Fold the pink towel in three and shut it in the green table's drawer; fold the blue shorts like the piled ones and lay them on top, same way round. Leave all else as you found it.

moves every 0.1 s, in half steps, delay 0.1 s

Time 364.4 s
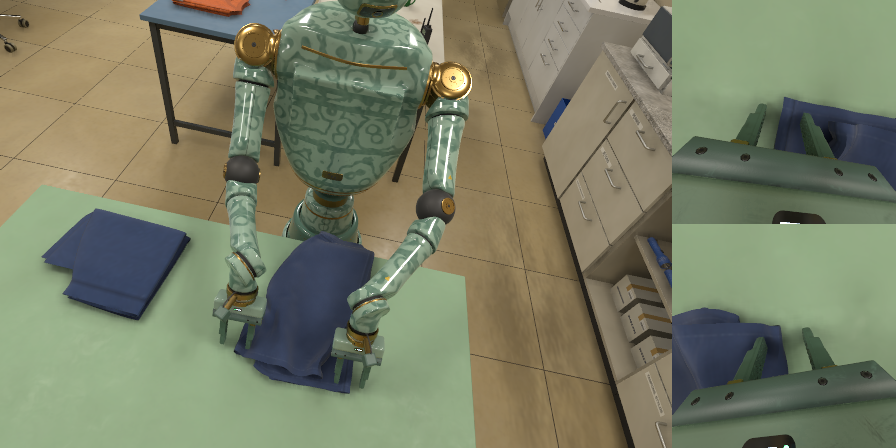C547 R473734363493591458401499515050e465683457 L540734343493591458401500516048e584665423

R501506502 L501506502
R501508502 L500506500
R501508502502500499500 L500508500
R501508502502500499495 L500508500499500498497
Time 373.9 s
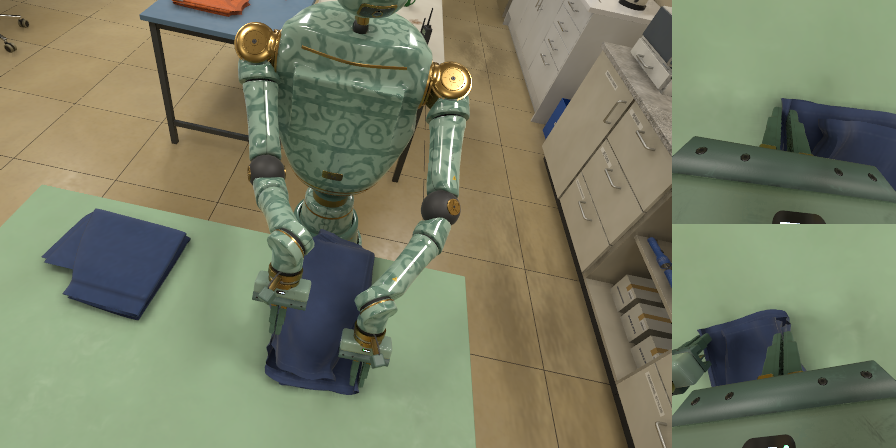C547 R496705358493591459401500516002e482673449 L545733343494591458401500515009e588666424

R524488495e500484487 L518500499
R526486495e503484489 L519500501
R524486495e505482488 L519500501
R524486495e505482490 L518500499
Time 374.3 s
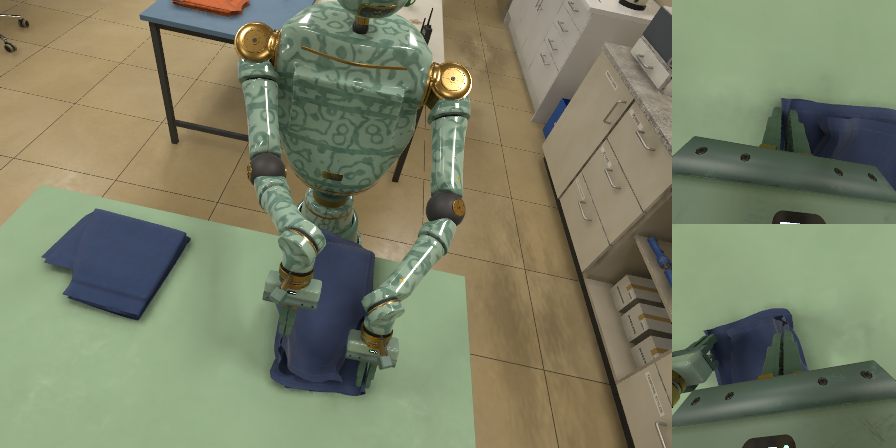C547 R502702356493591459401500516002e482670446 L549733343494591459401500515009e591666424

R526486495e507482488 L518498497
R526486495e507482488 L518498499
R526486495e507480488 L518498499
R524486495e507478490 L518498499
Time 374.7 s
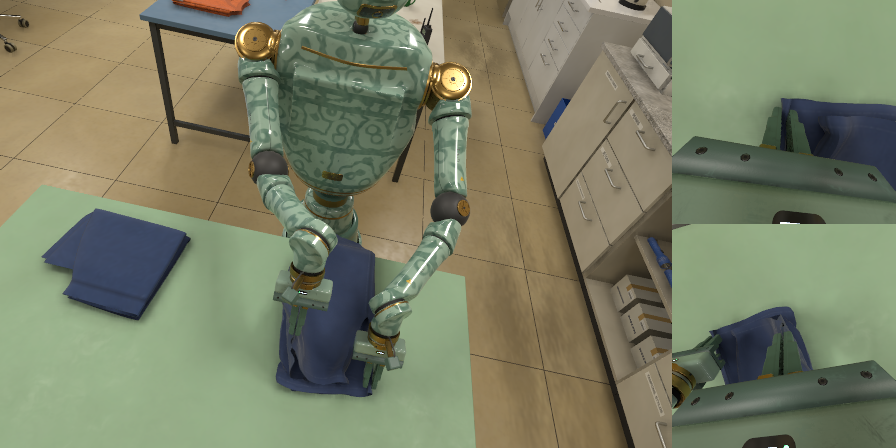C547 R507700355493591459401500516002e484666443 L553733342494591458401500515009e594666424

R524486495e507478490 L518500499
R524486495e507478490 L516500499
R524486495e509476489 L516500499
R526486495e511476488 L518498499
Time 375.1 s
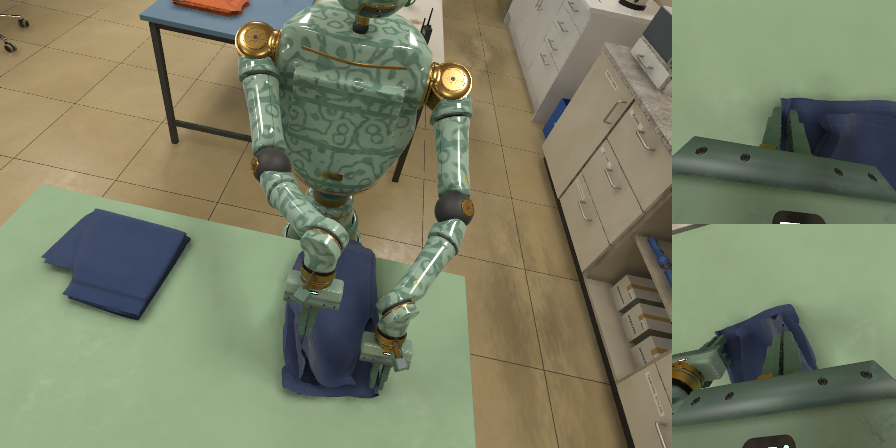C547 R512697354494591459401500516002e486661441 L556733342494591458401500515009e597666424

R526484495e511474488 L519498501
R522486496e510476491 L517500501
R512490499e507486496 L512500499
R504496501e504496499
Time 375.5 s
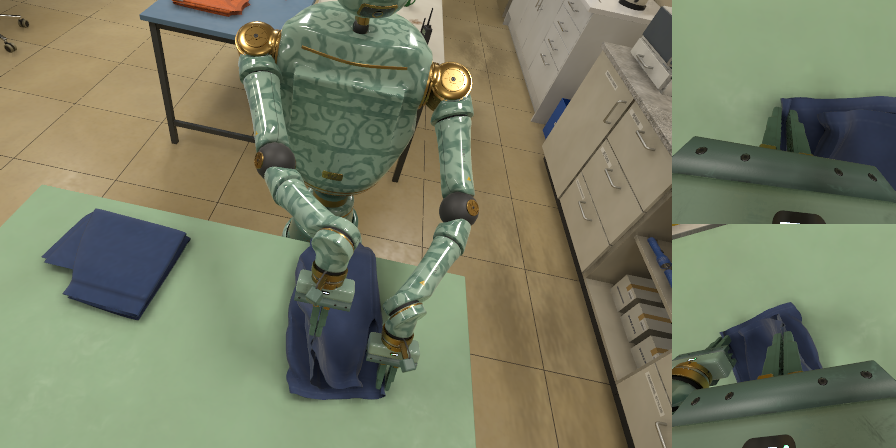C547 R517694353494591459401500515002e488655439 L560733342494591458401500515009e600666425

hold
hold
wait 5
R500498500499500502500
hold
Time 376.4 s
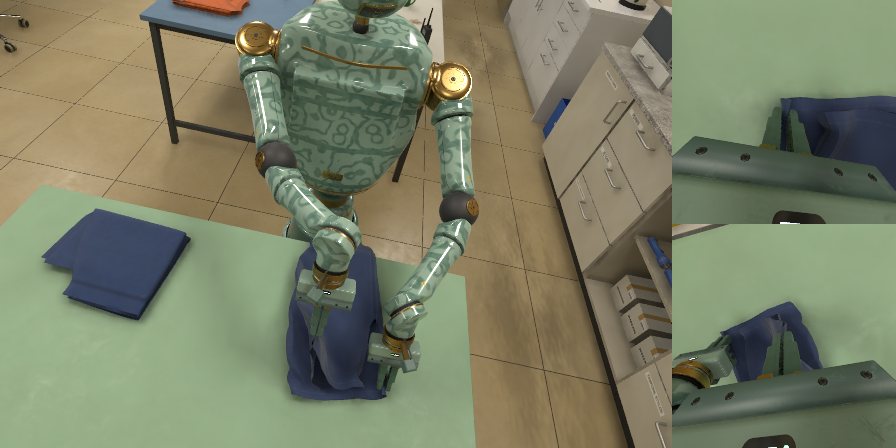C547 R517694353494591459401500515002e488655439 L560733341494591458401500515009e600666425

R501498502500500500500
hold
hold
R500500500
hold
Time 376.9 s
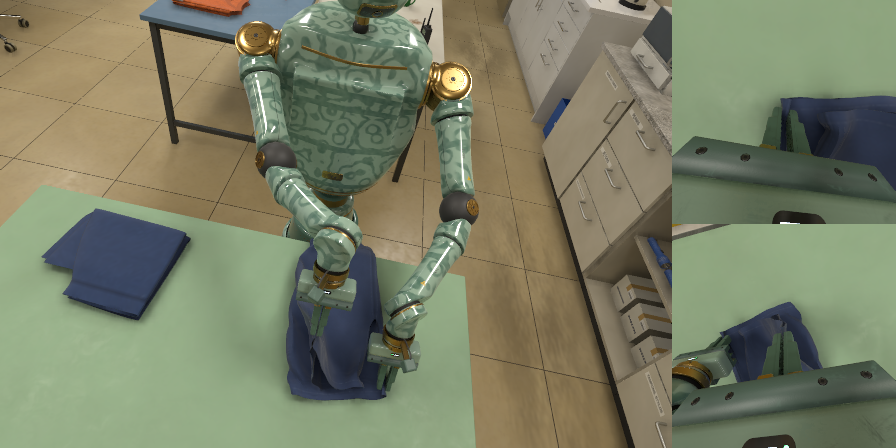C547 R518694353493591459401500515002e488655439 L560733341494591458401500515009e600666425

L504498501
L511498501
L515498502
L515500502
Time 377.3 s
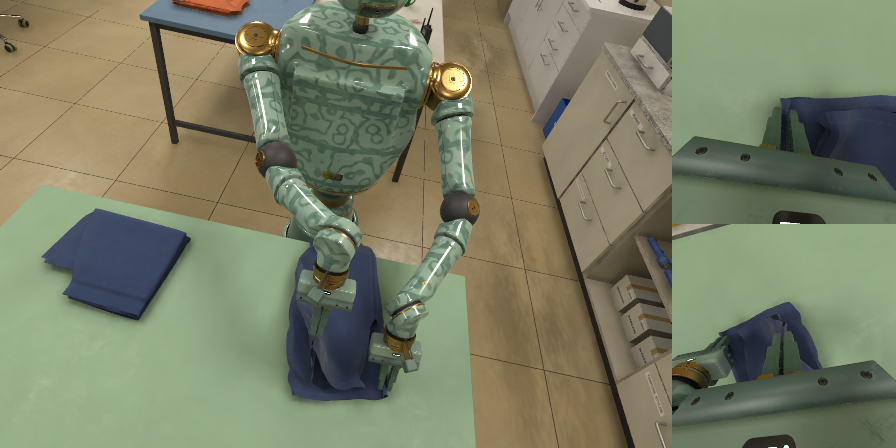C547 R518694353493591459401500515002e489655439 L561733341494591458401500515009e601666425

R501500502 L515500502
L515498502
L515498502
R501500502498500501500 L515498500
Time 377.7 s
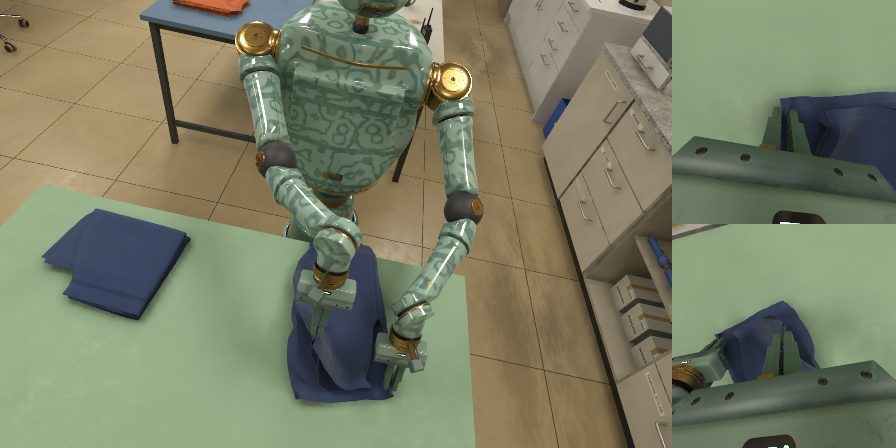C547 R518694353493591459401500515002e489655439 L565733342494591458401500515009e603667426

L515498500
L515498502
L513500502500500500505
L508500500500500500510
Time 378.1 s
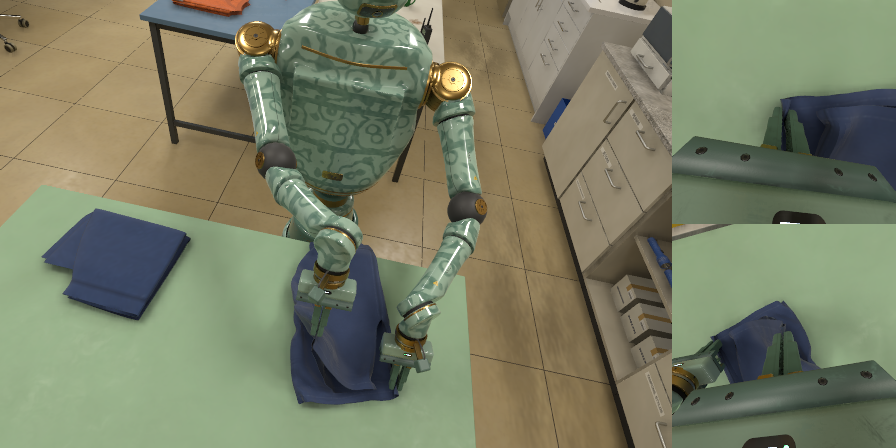C547 R518695353493591458401500515002e488655439 L568733342494591458401500515008e606667426

L506500500
L502500501500500500509
R501500502 L502500501
L504500501500500500509
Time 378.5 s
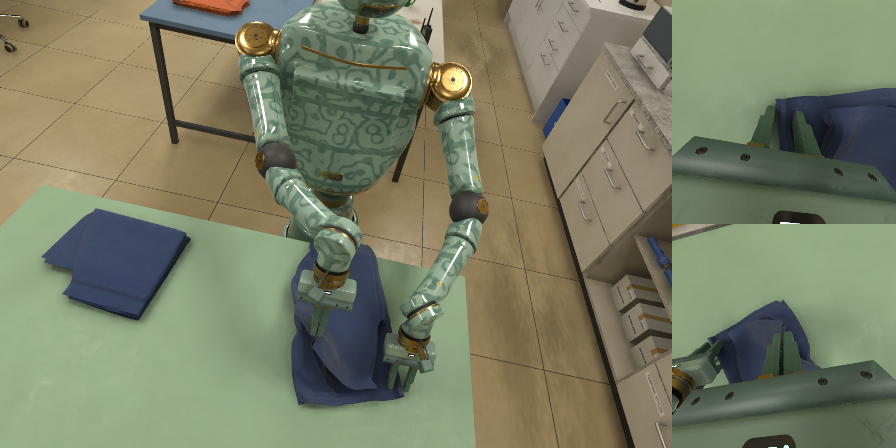C547 R518695353493591458401499515002e488655439 L569733342494591458401500515027e607667426

hold
L502500501
R498502501 L501492504
R496504501 L500480508500500500503
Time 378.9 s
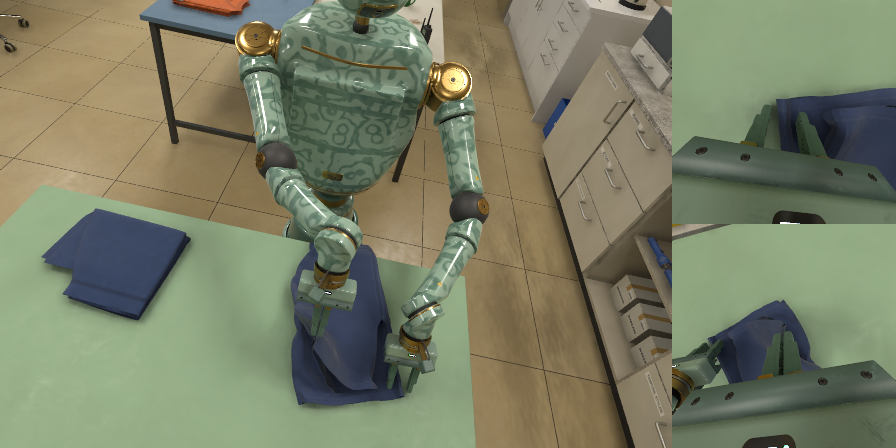C547 R518695353493591458401499515002e488656439 L570734342494591458401500515036e607667427

R492506500 L499472511
R492508500 L499470511
R492508500 L499470511
R492508500 L497470511500500500503
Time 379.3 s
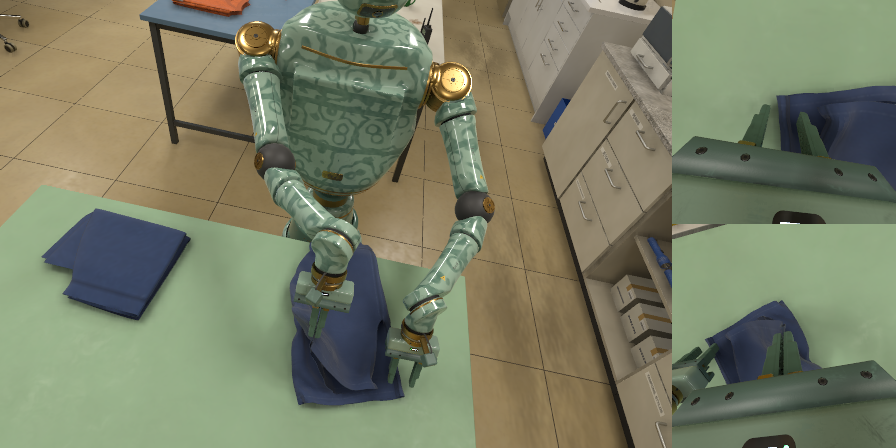C547 R517696353493591458401500515002e488656439 L570729343494591458401500515039e611666427

R492508500 L493472510
R492508502 L482472509
R492508500 L473472508
R492508500 L471472508500500500503
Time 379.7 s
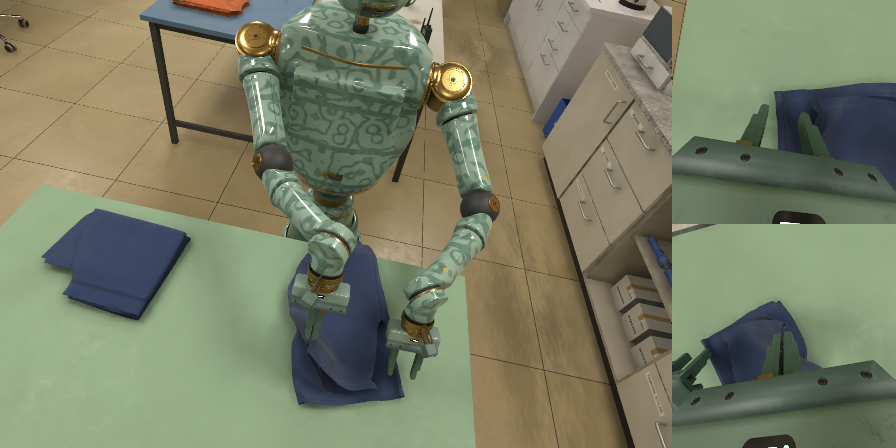C547 R515698353493591458401499515002e486658439 L568723346494591458401500515042e613665427

R492506500 L473472508
R492506502 L473470508
R494504502 L481478506
Le500492494
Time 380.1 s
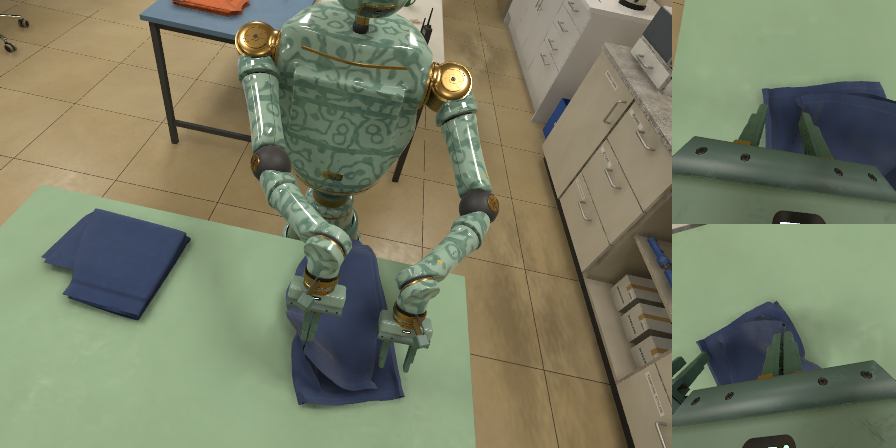C547 R513700352493591458401499515002e485659440 L562717347494591458401500515045e612664426

L499498502
hold
hold
hold
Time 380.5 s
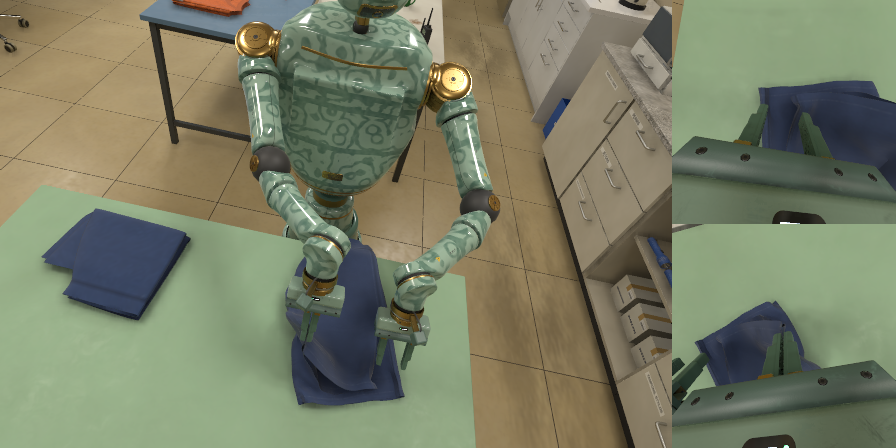C547 R513701352493591458401499515002e485659440 L561715348494591458401500515045e612663425

L492510502500494500500
L483522505500488500500
L477528507500484500500
L477526507498484501500
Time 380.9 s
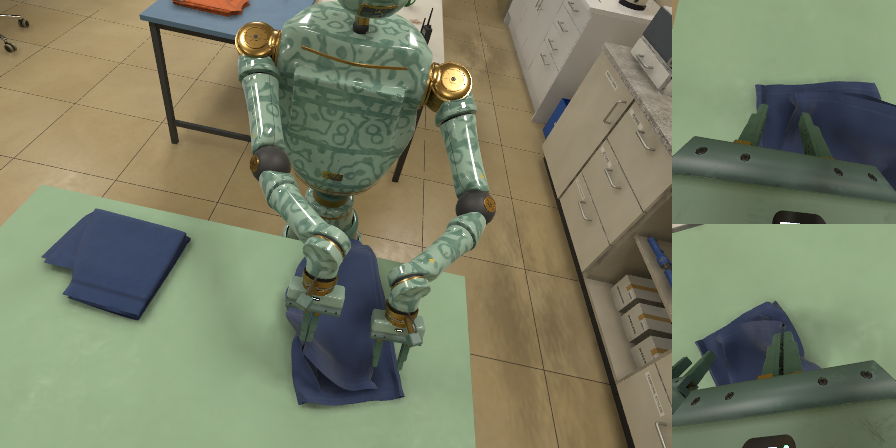C547 R513701352493591458401499515002e485659440 L559719348496591458400500509045e610664425

L481526506498486501500
L481526508500486500500
L487522504
L496518501
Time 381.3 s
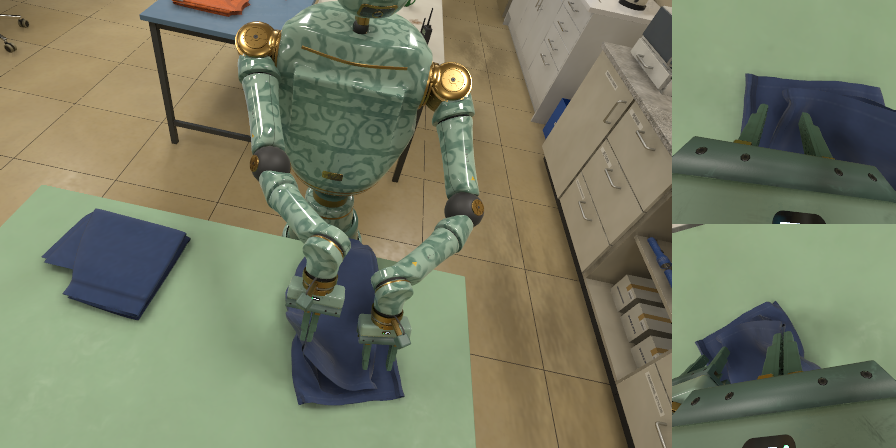C547 R513701352493591458401499515002e485659440 L554725349500591458400500498045e603667426

L500518500
L502518499
L500518500
L500518500
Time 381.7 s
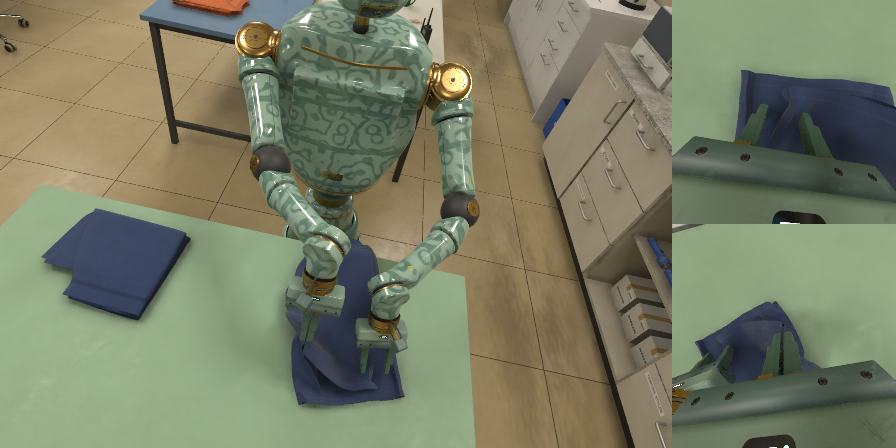C547 R513701352493591458401499515002e485659440 L554729349501591458400500498045e601668426

L500518500
L498516501
L498510501
L501502502
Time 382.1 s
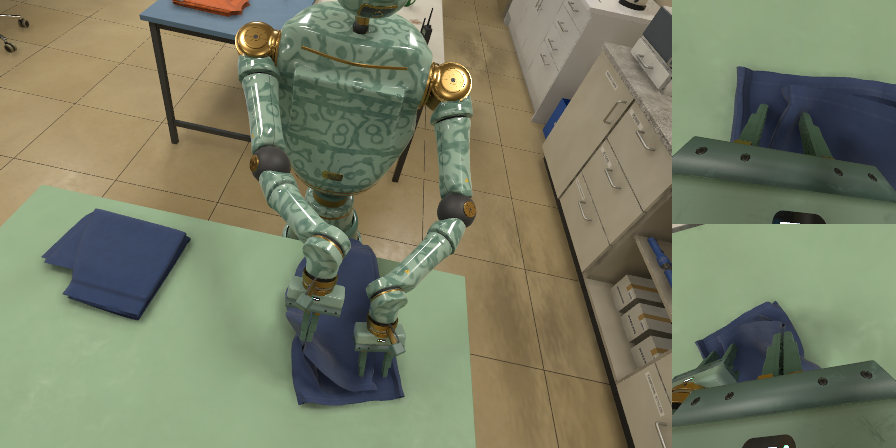C547 R513701352493591458401499515002e485659440 L554733349500591458400500498045e600669426

hold
hold
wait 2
L500500500500498500497
L498502501500498500495
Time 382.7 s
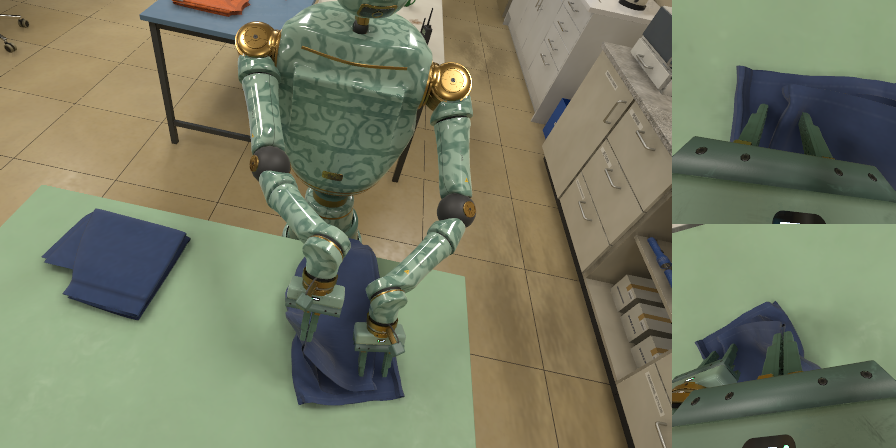C547 R513701352493591458401499515002e485659440 L554733349500591458400500498045e600669427

L498502501
L498502501498500499496
hold
L496500501500500500495
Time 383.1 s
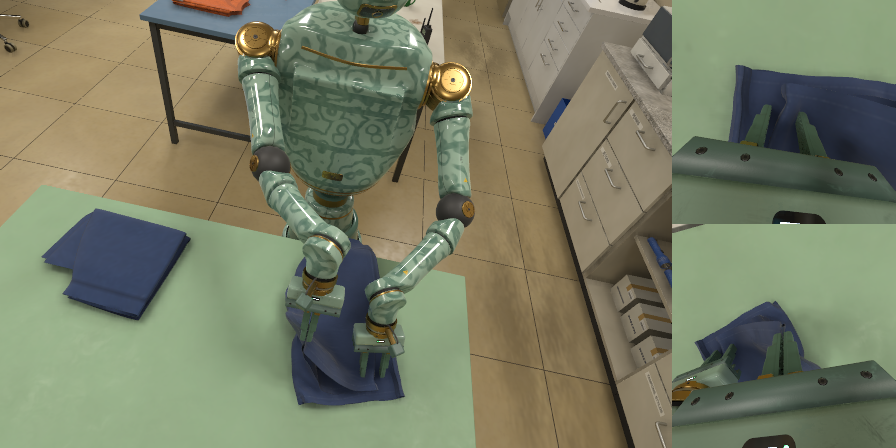C547 R513701352493591458401499515002e485659440 L554734349501591458400500497036e599669427

hold
L496498501500500500495
L496498501
L496498501500500500493
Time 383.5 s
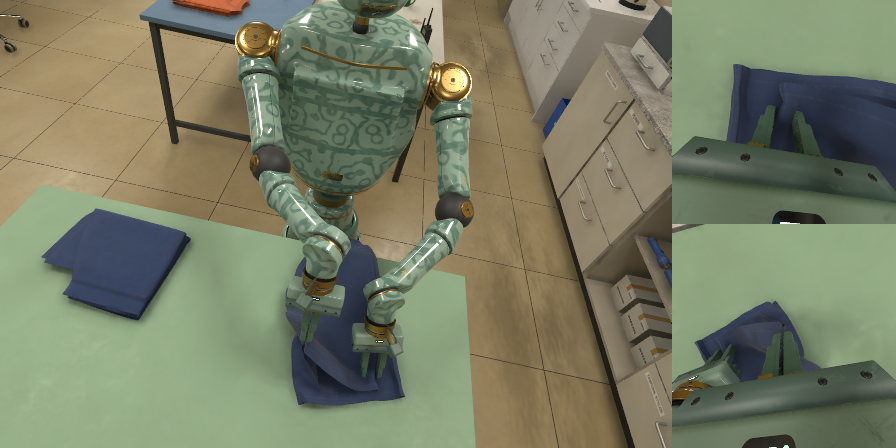C547 R513701352493591458401499515002e485659440 L553734349501591458400500497026e598669427

hold
L498500501500500500496
L498500501
L496498501
